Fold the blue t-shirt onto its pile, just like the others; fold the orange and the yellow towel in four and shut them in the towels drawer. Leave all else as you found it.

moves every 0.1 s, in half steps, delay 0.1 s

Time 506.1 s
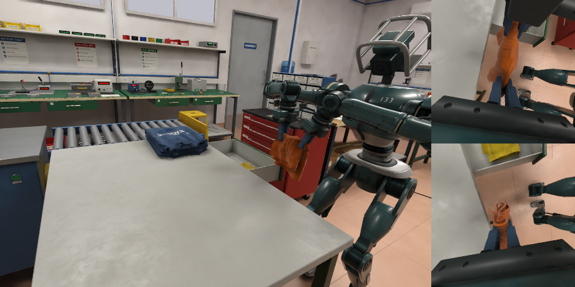C519 R575573494500600500586500550014e574529569 L589574471480591536586499551009e658538406

hold
L500500500500500500500
hold
hold
hold
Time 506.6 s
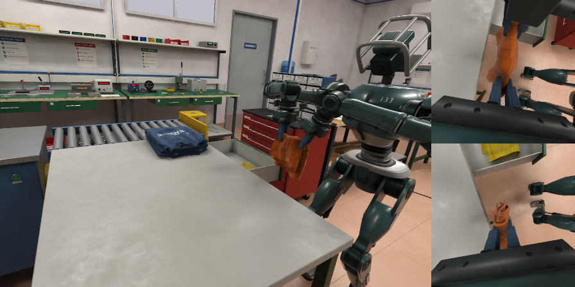C519 R575573494500600500587500550014e575529569 L589574471480591536587499550009e658538406

hold
B500498500
B500494500
B500491500
B500488500
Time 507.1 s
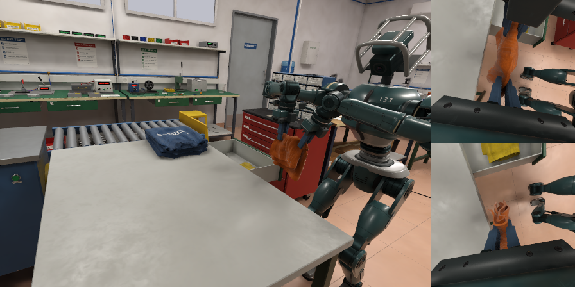C519 R575573496500600500587500550014e574529570 L588574472480591536587499550009e657538407

B500485500
B500482500
B500479500
B500477500
B500475500
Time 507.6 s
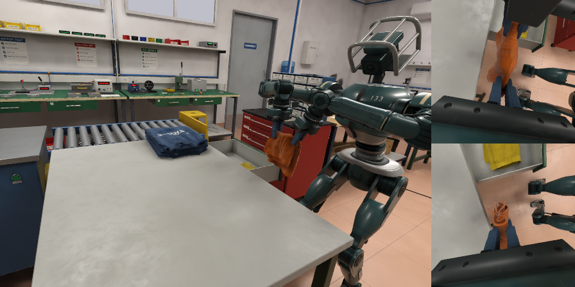C519 R571573503500600500587500550014e570529577 L584574479480591536587499550009e653538414

B500472500
B500470500
B500468500
B500466500
B500464500
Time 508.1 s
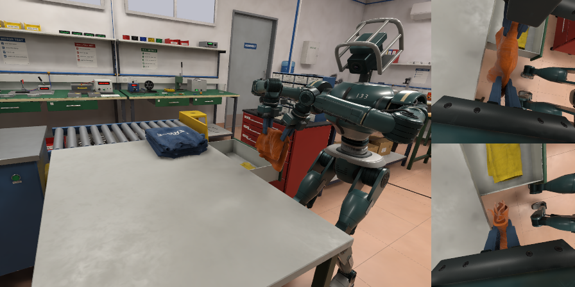C519 R562573517500600500587500550014e562529590 L575574494480591536587499550009e645538427

B500463500
B500462500
B500461500
B500461499
B500461499
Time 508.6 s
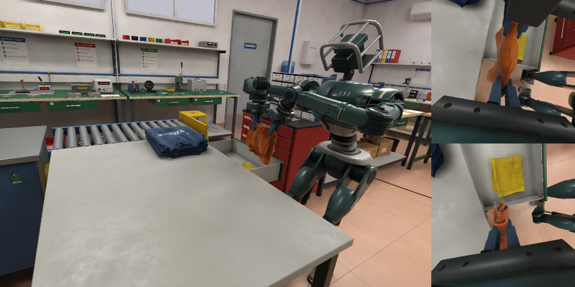C519 R551573535500600500587500550014e552529607 L565574512480591536587499550009e635538445

B500460500
B500460500
B499460500
B499461500
B500462500
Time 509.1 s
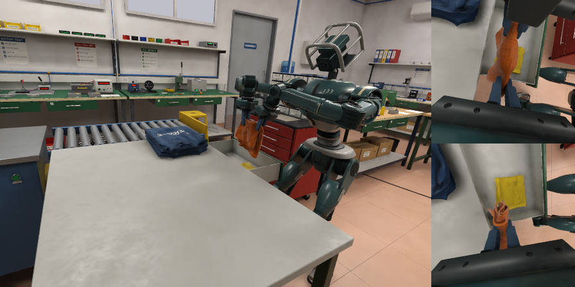C519 R541573554500600500587500550014e541529626 L554574531480591536587499550009e624538463

B500463500
B500465500
B500466500
B500468500
B500470500
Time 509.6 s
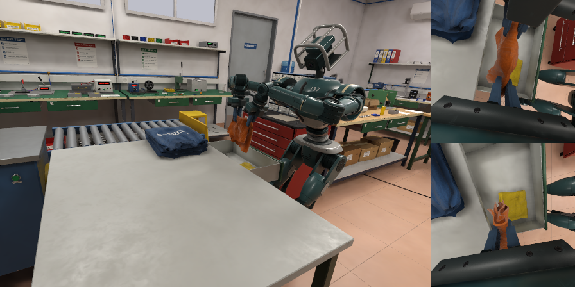C519 R532573569500600500587500550014e531529643 L545574546480591536587499550009e614538480

B500472500
B500474500
B500476500
B500479500
B500482500
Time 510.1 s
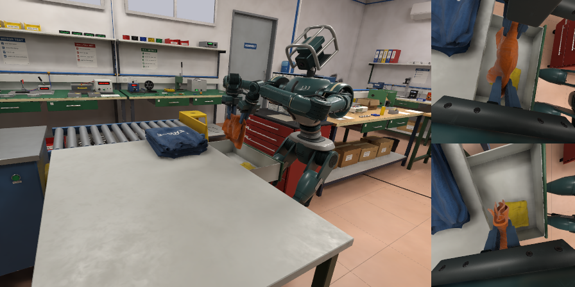C519 R524573583500600500587500550014e523529656 L537574560480591536587499550009e607538493

B500485500
B500488500
B500491500
B500494500
hold
